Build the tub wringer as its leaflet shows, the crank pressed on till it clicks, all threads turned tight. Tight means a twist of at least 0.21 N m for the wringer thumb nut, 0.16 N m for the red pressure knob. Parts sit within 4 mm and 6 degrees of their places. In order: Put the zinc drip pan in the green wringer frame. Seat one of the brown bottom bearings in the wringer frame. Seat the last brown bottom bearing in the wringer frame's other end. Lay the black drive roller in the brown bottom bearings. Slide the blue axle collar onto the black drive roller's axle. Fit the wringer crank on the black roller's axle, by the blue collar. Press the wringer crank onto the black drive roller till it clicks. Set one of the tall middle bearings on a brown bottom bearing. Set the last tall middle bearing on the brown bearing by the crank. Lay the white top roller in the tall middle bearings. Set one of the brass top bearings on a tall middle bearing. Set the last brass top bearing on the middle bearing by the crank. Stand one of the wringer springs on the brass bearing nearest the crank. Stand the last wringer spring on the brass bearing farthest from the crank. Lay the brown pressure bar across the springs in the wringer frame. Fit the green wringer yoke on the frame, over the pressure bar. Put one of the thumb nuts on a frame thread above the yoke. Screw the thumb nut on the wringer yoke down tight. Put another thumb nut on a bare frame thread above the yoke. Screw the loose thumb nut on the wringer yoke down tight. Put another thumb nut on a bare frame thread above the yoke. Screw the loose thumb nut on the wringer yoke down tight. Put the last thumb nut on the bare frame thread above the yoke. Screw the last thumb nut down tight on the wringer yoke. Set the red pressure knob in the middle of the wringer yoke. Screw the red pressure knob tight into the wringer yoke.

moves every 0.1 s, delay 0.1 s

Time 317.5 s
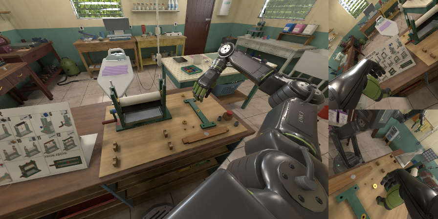C543 R550585363498600503423501436034t515522624i521572625m504571625r487572622l473574609e596550315 L381545252500600499530499405044t515482624i521424626m504423625r487423622l472421609e370552181 E467542

R543530500499495498500
R542531500499495498500
R542530500499495499500
R541529500499496499500
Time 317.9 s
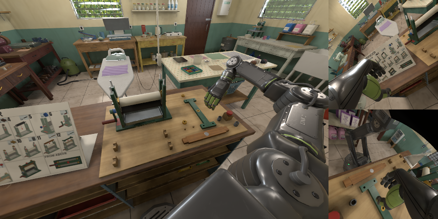C543 R569599364499600501428500431034t515522624i521572625m504571625r487572622l473574609e599552312 L381545252500600499530499405044t515482624i521424626m504423625r487423622l472421609e370552181 E467542

R533524500499497499500
R524517500500497499500
R512508499500498499500
hold
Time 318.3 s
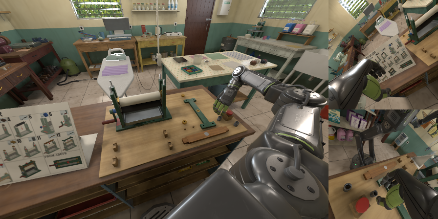C543 R584610364500600499432499427034t515522624i521572625m504571625r487572622l473574609e598553312 L381545252500600499530499405044t515482624i521424626m504423625r487423622l472421609e370552181 E467542

hold
hold
hold
R500499499
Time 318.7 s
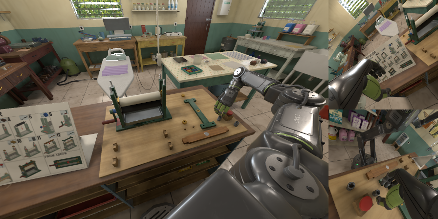C543 R585610364500600499432500426034t515522624i521572625m504571625r487572622l473574609e598554313 L381545252500600499530499405044t515482624i521424626m504423625r487423622l472421609e370552181 E467542

hold
R499499499
R498499499
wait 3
R500505499
